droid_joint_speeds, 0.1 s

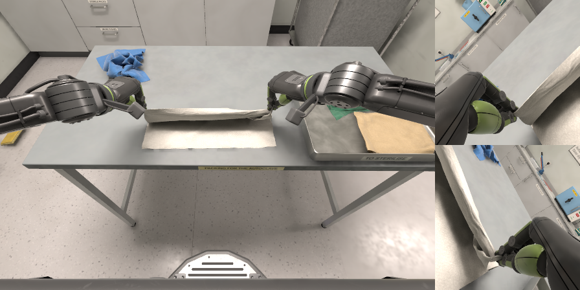R joints 85 57 -94 115 50 -44 35, 521 -159 908, 27 0 -96, 76 61 21, 0, tips 15 46 125, 27 50 126, 5 51 127, -10 43 56, -22 42 51. L joints 86 63 -97 121 34 -54 66, 515 217 905, 26 0 -97, -94 21 -25, 0, tips 15 -44 125, 24 -50 126, 6 -47 125, -10 -43 56, -22 -42 51. Torso joints 371. Base. Head 0 55. Camera 94 0 1329, 57 0 -82, 0 -100 0

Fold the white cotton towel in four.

[-0.15, 0.18, -0.11, 0.18, -0.21, 0.34, -0.39, 1.00, 0.000, 0.000, 0.000, 0.000, 0.000, 0.000, 0.000, 0.000, 0.000, 0.000, 0.000, 0.000, 0.000, 0.000, 0.000, -0.29, 0.18, -0.04, 0.26, -0.58, 0.11, 0.19, 1.00, 0.000, 0.000, 0.000, 0.000, 0.000, 0.000, 0.000, 0.000, 0.000, 0.000, 0.000, 0.000, 0.000, 0.000, 0.000, 0.000, 0.000, 0.000, 0.00, 0.00, 0.00]
